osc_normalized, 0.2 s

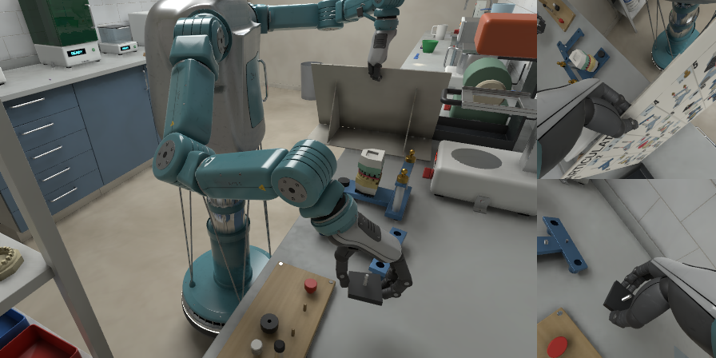R 407 -626 991, -1 -1 -100, 100 -9 0, 45, tips 15 17 124, 24 77 125, 6 77 125. L 501 88 1144, 25 51 -82, 25 79 57, 0, tips 17 -40 124, 25 -52 126, 9 -52 125. Base. Camera 310 -999 1399, -12 85 -52, 99 14 -1

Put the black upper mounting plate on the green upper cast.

[0.040, 0.273, 0.127, 0.000, -0.004, -0.037, 0.38, 0.000, 0.000, 0.000, 0.000, 0.000, 0.000, 0.000, 0.000, 0.000, 0.000, 0.000, 0.000, 0.000, 0.000, 0.000, 1.00, 0.000, 0.000, 0.000, 0.000, 0.000, 0.000, 0.000, 0.000, 0.000, 0.000, 0.000, 0.000]
